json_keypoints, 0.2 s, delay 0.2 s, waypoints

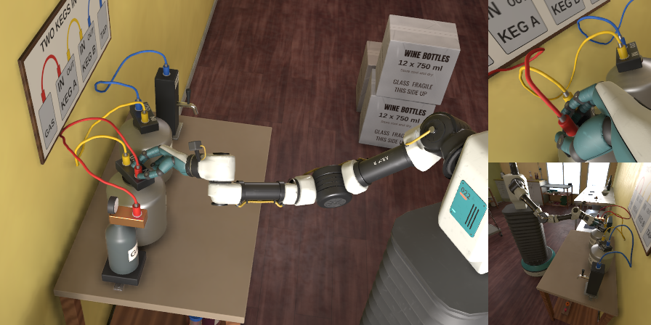R 677 -530 1021, 91 -3 -41, 0 -100 8, 22, tips 19 30 123, 25 68 126, 4 67 125, -10 43 56, -22 41 51. Base. Camera 940 615 2163, -32 -65 -69, -92 39 7
{"arm": {"points": [567.6, -526.1, 1071.0, 676.8, -508.7, 1019.7, 676.8, -550.9, 1022.9], "thumb": [18.9, 30.2, 123.2], "index": [24.7, 67.9, 126.4], "middle": [4.5, 67.3, 125.1], "ring": [-10.0, 43.1, 55.8], "little": [-21.8, 41.4, 50.8]}, "base": [0.0, 0.0, 0.000]}

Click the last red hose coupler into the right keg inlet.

{"arm": {"points": [563.0, -526.7, 1074.6, 672.3, -500.9, 1023.1, 672.4, -559.3, 1027.5], "thumb": [15.7, 20.7, 124.3], "index": [23.7, 73.9, 125.6], "middle": [6.7, 76.1, 124.8], "ring": [-9.9, 39.8, 61.3], "little": [-20.9, 38.1, 55.0]}, "base": [-0.3, -0.5, -0.001]}
